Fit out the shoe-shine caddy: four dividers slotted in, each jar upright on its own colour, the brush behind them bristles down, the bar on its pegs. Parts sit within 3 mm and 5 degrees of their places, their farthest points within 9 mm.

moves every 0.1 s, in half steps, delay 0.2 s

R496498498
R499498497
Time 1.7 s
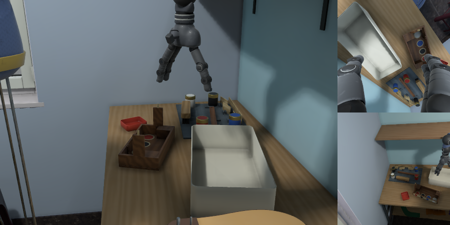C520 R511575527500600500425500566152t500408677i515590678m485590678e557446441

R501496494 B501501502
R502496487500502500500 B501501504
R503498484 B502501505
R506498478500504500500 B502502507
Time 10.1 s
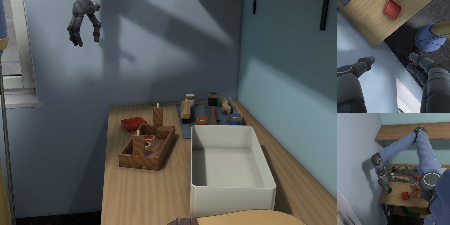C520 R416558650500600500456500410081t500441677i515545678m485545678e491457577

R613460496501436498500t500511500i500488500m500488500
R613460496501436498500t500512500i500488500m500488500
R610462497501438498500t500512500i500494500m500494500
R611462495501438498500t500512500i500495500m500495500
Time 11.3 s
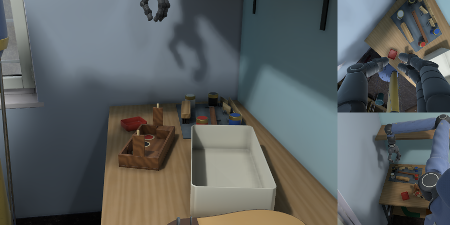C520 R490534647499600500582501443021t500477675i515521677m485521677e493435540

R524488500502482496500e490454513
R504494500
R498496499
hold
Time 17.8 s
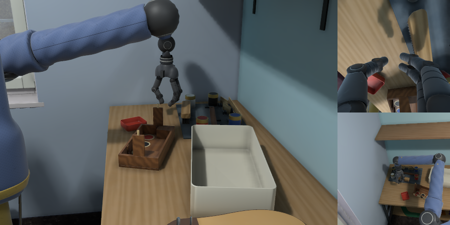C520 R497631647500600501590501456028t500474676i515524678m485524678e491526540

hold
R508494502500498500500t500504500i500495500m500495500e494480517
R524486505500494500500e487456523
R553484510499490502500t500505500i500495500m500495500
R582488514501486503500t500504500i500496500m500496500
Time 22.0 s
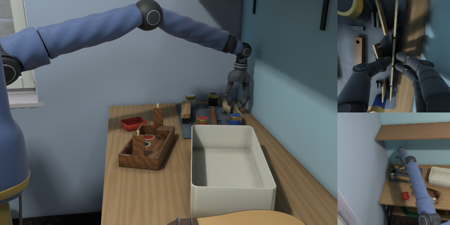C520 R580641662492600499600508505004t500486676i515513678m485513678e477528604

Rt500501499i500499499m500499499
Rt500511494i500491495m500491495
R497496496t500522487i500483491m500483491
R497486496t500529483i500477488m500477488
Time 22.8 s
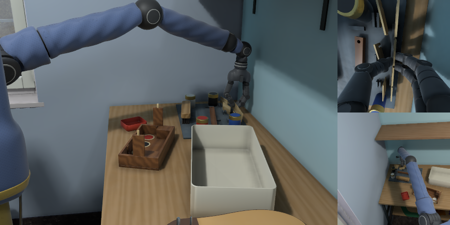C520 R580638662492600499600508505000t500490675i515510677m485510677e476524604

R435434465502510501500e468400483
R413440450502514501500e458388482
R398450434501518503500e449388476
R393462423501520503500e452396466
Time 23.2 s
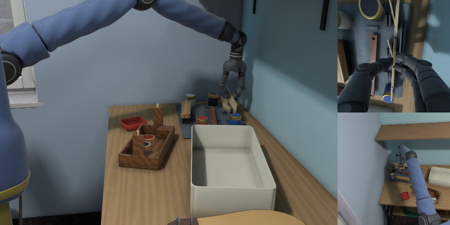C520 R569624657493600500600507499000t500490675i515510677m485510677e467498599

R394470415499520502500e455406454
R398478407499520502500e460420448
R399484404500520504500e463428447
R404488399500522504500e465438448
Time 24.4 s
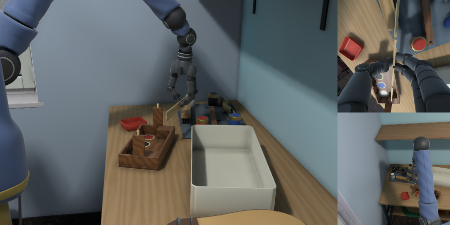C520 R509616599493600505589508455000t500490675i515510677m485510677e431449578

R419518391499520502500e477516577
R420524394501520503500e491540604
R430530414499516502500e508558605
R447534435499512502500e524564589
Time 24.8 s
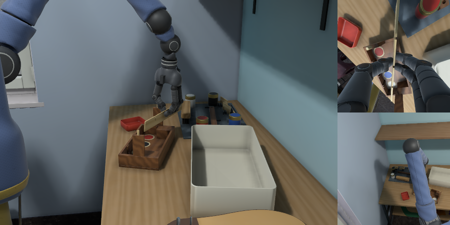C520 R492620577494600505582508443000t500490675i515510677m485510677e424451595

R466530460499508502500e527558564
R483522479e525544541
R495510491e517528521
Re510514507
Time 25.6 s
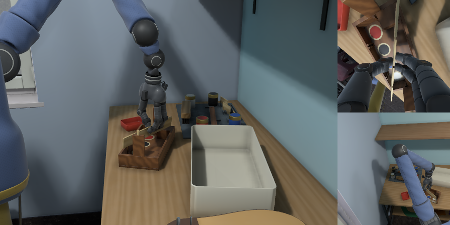C520 R482628565494600505577508437000t500490675i515510677m485510677e428462610

R500498500500502500500
R501498498
hold
R501496498
hold
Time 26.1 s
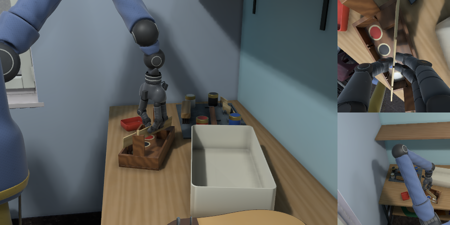C520 R482628565494600505577508436000t500490675i515510677m485510677e428462610

hold
R494498504493476488500e475498524
R489500508486454478500
R486498507489446481500e456534583
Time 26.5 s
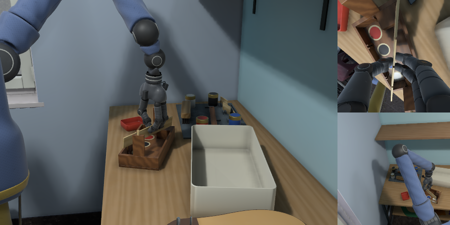C520 R483628565495600505578507438000t500490675i515510677m485510677e426462612

R490502502495448491500e484560585
R496506498499462497500e503550555
R497506496502478501500
R498504495502490501500t500526485m500477489
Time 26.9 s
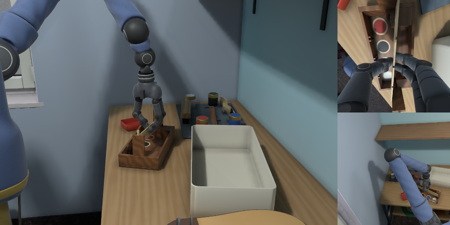C520 R481629566505600498596494472000t500490675i515510677m485510677e420469627

R498504495
hold
R498500499500500500500
hold
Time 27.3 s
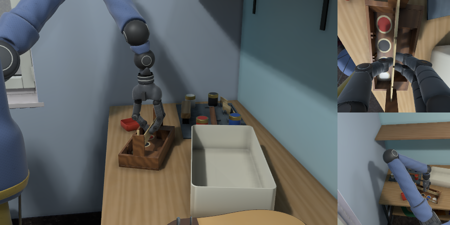C520 R481630566505600499598495479000t500490675i515510677m485510677e421470627

R499498497
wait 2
R499502497
R501506498
R501508498
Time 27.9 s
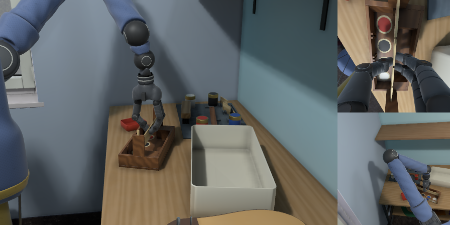C520 R481630566505600499598495479000t500490675i515510677m485510677e421470627

R499508497
R499506497
hold
hold
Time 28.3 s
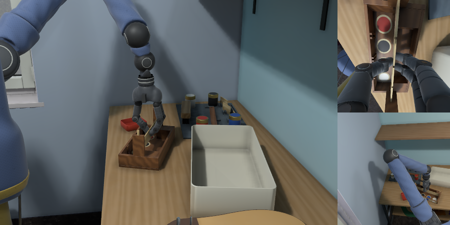C520 R481632566505600498598495479000t500490675i515510677m485510677e422471627

hold
R499492497
R499486497
R499478497
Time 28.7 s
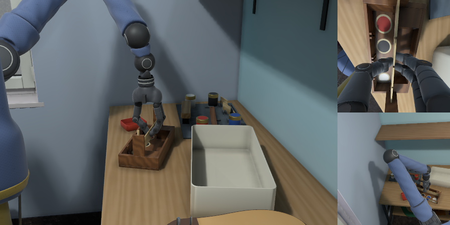C520 R481632566505600498598495479000t500490675i515510677m485510677e422471627

R499476497
R499490497
R501504498
R501512498
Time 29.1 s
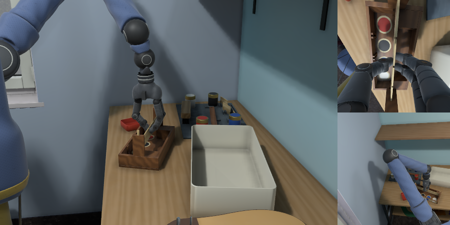C520 R481629566505600499598494479000t500490675i515510677m485510677e420469627

R499512497
R499510497
R498508499
hold
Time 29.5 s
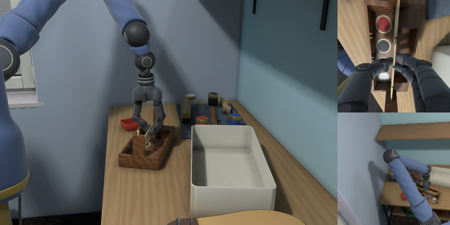C520 R481632566505600499598495479000t500490675i515510677m485510677e422471627

R499500497
hold
hold
R499508497
R499516497
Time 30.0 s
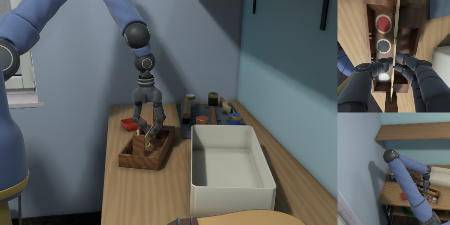C520 R481632566505600499598495479000t500490675i515510677m485510677e423471627

R498524499
R499530497
R499528497
R498524499
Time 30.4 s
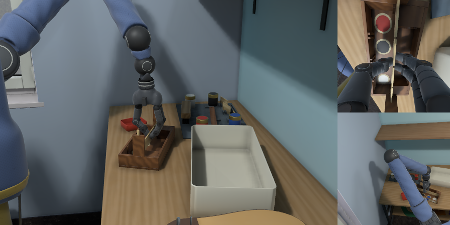C520 R481637566505600498598495479000t500490675i515510677m485510677e426474627

R498518499
R499512497
R499506497
hold
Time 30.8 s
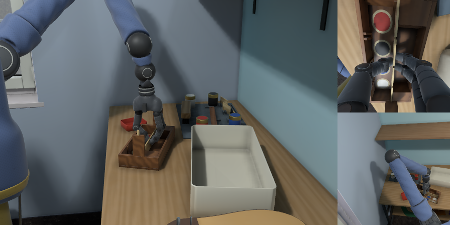C520 R481642566505600498598495479000t500490675i515510677m485510677e429477627

hold
R499502497t500514494i500488495m500488495
Rt500500501i500499500m500499500
R499500497t500499500i500501500m500501500
R499498497t500498500i500502500m500502500
R501484498t500497499i500503500m500503500
R507466503t500492500i500508500m500509500e482490505
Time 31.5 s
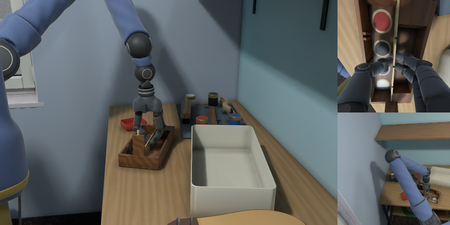C520 R481642566505600499598495479001t500488676i515512678m485512678e429477627

R531448519500496500500t500486500i500512500m500512500e473484505
R557440538t500488500e474480499
R584448557501494503500t500494500e491488496
R602460570501492503500t500499501
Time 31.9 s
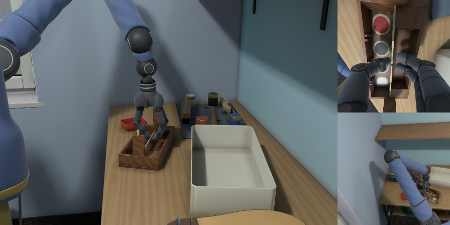C520 R486634569505600499598495480022t500477676i515521677m485521678e423472628

R611470574502492501500
R613476575502492501500
R613482575502492501500
R612486577503492499500
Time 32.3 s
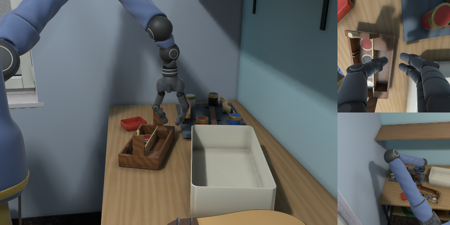C520 R508626585503600499599497485028t500474677i515525678m485525678e427473625

R612492577501492498500
R612496577501492498500
R612502577502492501500
R613504575502490501500
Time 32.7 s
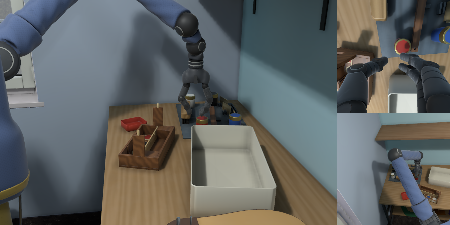C520 R533623602502600499600498492028t500474677i515525678m485525678e438479621

R611510574503490499500
R607514573503492499500
R596524568503494499500
R585532558504494497500e576604479
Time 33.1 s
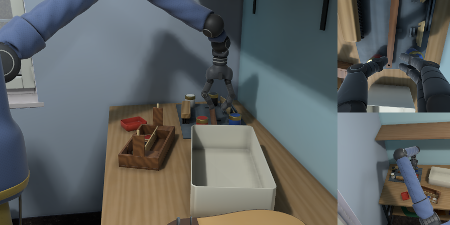C520 R558625618500600499600500498028t500474677i515525678m485525678e455493614

R556534540e557588487
R527530522501498498500e536560490
R506516505e520534494
hold
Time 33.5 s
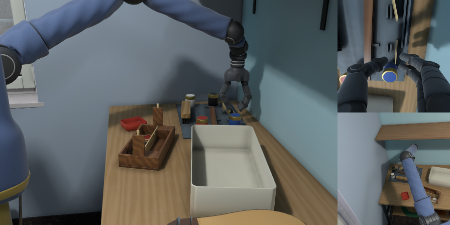C520 R574632630499600499600501502028t500474677i515525678m485525678e466507610

hold
R498498499
R498500499t500504500i500498500m500497500
R498508499501498498500t500505500i500496500m500496500
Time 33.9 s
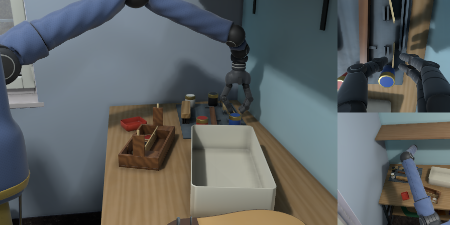C520 R575633630500600500600500502028t500474677i515525678m485525678e466508610

R498518499t500505500m500496501
R498524499t500505500i500496500m500496500
R496524500t500505500i500496501m500495500
R496518500t500505500i500496501m500494500
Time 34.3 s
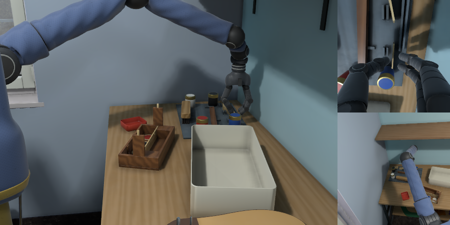C520 R575637630501600500600499503020t500479677i515521678m485521678e466510611

R496510498t500505500i500495500m500495500
Rt500505500i500494500m500495500
Rt500505500i500494500m500495500
Rt500505500i500495500m500495500
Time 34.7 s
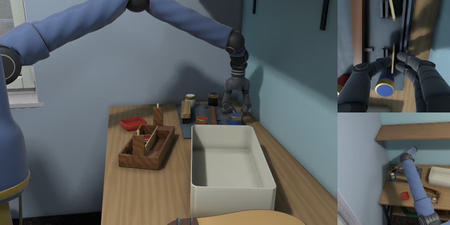C520 R575641630501600500600499503008t500485677i515516678m485515678e467512612

R498498499t500502500i500494500m500494500
Rt500505497i500496498m500496498
Rt500517491i500487494m500488494
Rt500528484i500480489m500481489
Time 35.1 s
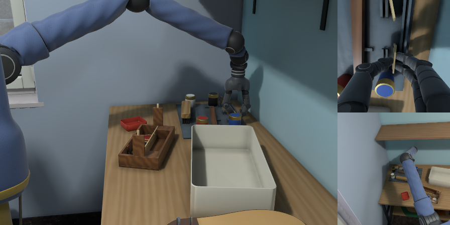C520 R575641630501600500600499503001t500488677i515511679m485511679e467512612

Rt500530482i500477488m500477488
R496486498t500529483
R496474498
R487454498500504500500
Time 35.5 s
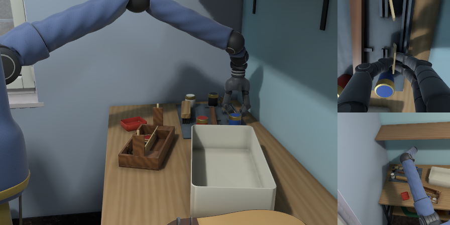C520 R575641630501600500600499503000t500490676i515510678m485510677e467512612

R476436495500508500500
R450428483500520500500
R424432473500534500500
R404440459500542500500
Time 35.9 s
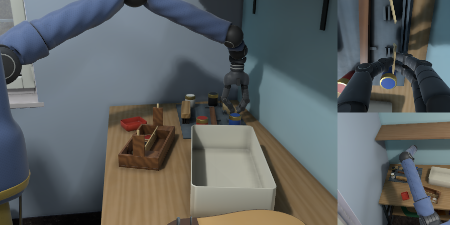C520 R572631630501600500600499498000t500490676i515510678m485510677e460500613

R394452443499550502500
R392464429499556502500
R392474420498558504500
R393480412498558504500
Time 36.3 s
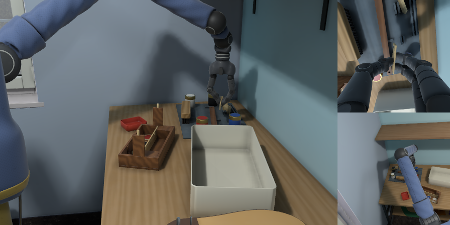C520 R551619619502600500594499465000t500490676i515510678m485510677e443479615

R397486409499558502500
R398490407499558502500
R399494406498558504500
R399500406498558504500
